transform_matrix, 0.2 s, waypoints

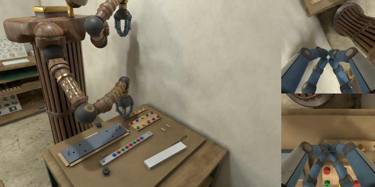R 438 1 67, 0 0 -100, 93 38 0, 4, tips 0 -12 178, 12 0 178, 0 12 179, -12 0 178. L 289 252 622, 0 0 -100, 0 -100 0, 10, tips 0 15 179, 14 0 178, 0 -15 179, -14 1 178. Base. Camera 977 -1024 867, -33 82 -46, 92 40 4
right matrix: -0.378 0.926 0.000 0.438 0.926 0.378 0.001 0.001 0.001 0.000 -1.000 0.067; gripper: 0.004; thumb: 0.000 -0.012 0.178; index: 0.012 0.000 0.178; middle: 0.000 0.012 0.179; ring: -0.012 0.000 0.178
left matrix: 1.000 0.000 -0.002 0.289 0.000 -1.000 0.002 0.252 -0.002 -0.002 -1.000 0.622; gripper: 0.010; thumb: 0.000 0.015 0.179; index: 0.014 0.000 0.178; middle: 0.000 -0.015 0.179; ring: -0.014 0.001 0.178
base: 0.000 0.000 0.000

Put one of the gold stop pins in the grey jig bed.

right matrix: -0.382 0.924 0.000 0.438 0.924 0.382 0.002 -0.001 0.002 0.001 -1.000 0.093; gripper: 0.000; thumb: 0.000 -0.003 0.173; index: -0.003 0.000 0.170; middle: 0.000 -0.003 0.170; ring: 0.003 0.000 0.170
left matrix: 1.000 0.000 -0.001 0.289 0.000 -1.000 0.001 0.253 -0.001 -0.001 -1.000 0.622; index: 0.015 0.000 0.179; ring: -0.015 0.000 0.179
